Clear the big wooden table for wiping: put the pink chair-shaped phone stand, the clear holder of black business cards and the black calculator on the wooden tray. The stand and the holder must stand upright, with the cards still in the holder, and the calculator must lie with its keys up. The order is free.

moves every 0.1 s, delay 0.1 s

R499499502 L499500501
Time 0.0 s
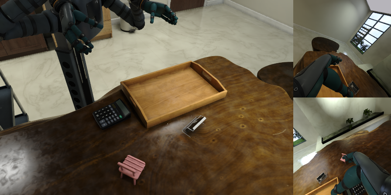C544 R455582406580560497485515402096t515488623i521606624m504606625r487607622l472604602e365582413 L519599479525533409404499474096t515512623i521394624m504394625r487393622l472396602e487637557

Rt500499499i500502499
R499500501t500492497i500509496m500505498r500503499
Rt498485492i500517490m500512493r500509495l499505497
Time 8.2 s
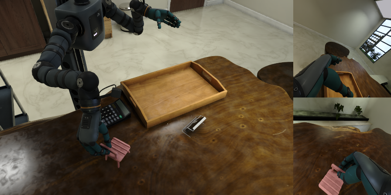C544 R468642336536593499466512407003t516537624i522556625m504554624r488551621l473553609e405614397 L529614501543533416411500454096t515512623i521394624m504394625r487393622l472396602e484653570

hold
hold
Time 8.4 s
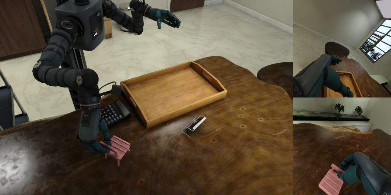C544 R468641336536593499467512407003t516537624i522556625m504554624r488551621l473553609e406614397 L529614501543533416411500454096t515512623i521394624m504394625r487393622l472396602e484653570

R506487512500495499500
R514476524500489500500
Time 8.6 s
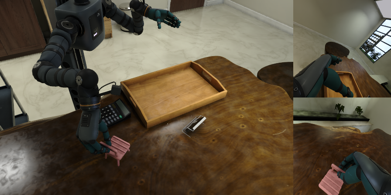C544 R468641336536593499467512407003t516537624i522556625m504554624r488551621l473553609e406614397 L529614501543533416411500454096t515512623i521394624m504394625r487393622l472396602e484653570

R520479535499486500500
R525490542500484500500e500498500
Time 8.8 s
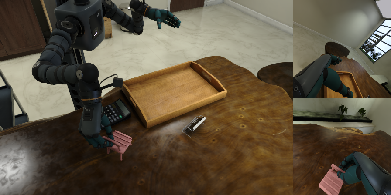C544 R471636341536593502474512404003t516537624i522556625m504554624r488551621l473553609e406613397 L529614501543533416411500454096t515512623i521394624m504394625r487393622l472396602e484653570

R527497544500483500500
R528498545500482500500
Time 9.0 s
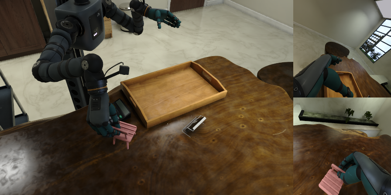C544 R477634350535593506486512402003t516537624i522556625m504554624r488551621l473553609e406613397 L529614501543533416411500454096t515512623i521394624m504394625r487393622l472396602e484653570

R528500546501482500500
R528500546501483500500
